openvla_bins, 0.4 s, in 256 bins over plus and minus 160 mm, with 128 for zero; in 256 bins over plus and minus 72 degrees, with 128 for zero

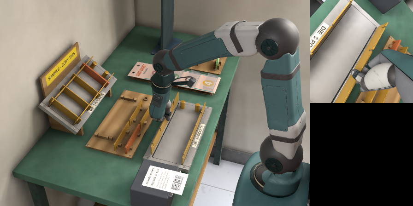R 34 36 1333, 21 24 95, -47 87 -12, 0, tips 35 58 115, 20 51 122, 5 40 110. Camera 926, 0 -78 -63

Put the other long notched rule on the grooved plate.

128 135 135 128 127 129 0 128 128 128 128 128 128 128 128 128
